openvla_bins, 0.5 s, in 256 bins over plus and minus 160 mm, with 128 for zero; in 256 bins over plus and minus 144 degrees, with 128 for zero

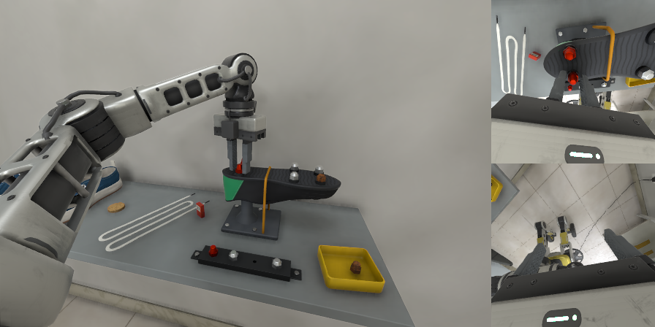R 371 26 -34, 0 93 36, 81 21 -55, 110. L -14 7 496, 0 93 36, 84 20 -51, 27. Base. Head 36 21. Camera 355, 0 -93 -36

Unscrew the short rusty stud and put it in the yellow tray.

128 128 128 128 128 128 255 145 105 115 128 125 127 65 128 128 128 128 128
